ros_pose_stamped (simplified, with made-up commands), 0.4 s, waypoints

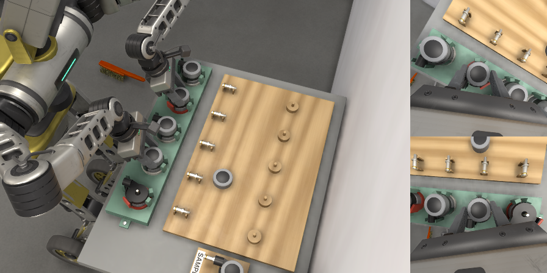R 346 -75 78, 39 13 -91, 31 -95 0, 51. L 346 132 77, 40 13 -91, 31 -95 0, 51. Base. Camera 675 -626 1174, -17 50 -85, 95 32 0
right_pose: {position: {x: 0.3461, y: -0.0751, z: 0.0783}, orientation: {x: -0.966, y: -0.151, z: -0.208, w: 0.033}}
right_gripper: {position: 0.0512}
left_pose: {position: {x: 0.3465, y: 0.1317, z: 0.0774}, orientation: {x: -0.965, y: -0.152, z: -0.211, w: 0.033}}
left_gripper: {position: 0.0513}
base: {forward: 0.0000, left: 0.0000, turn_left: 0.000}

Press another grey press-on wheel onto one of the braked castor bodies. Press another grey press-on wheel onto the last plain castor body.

right_pose: {position: {x: 0.3461, y: -0.0751, z: 0.0663}, orientation: {x: -0.966, y: -0.151, z: -0.206, w: 0.034}}
right_gripper: {position: 0.0383}
left_pose: {position: {x: 0.3463, y: 0.1317, z: 0.0653}, orientation: {x: -0.966, y: -0.153, z: -0.207, w: 0.033}}
left_gripper: {position: 0.0388}
